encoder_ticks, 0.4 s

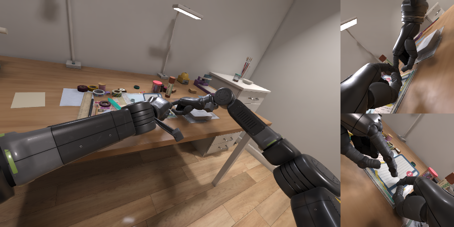R joints 122 60 -77 66 107 -56 -28, 751 -408 747, 22 12 -97, 85 47 25, 0, tips 33 78 94, 29 110 121, 6 40 64, -10 37 59, -22 38 55. L joints 125 -15 -92 54 45 -30 47, 726 -302 767, 47 -34 -81, -51 65 -57, 0, tips 33 -78 95, 28 -110 122, 5 -41 64, -10 -37 58, -22 -37 54. Torso joints 11. Camera 342 -52 1047, 70 -53 -48, -46 -85 27
3433,2736,1167,2802,3265,1411,1731,0,33,78,94,29,110,121,6,40,64,-10,37,59,-22,38,55,3475,1878,1007,2657,2559,1703,2584,0,33,-78,95,28,-110,122,5,-41,64,-10,-37,58,-22,-37,54,11

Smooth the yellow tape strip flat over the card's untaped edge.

3434,2734,1165,2800,3261,1406,1732,0,33,78,95,28,106,123,6,40,64,-10,37,59,-22,38,55,3474,1840,1045,2591,2712,1613,2544,0,33,-78,95,28,-110,121,5,-41,64,-10,-37,58,-22,-38,54,11
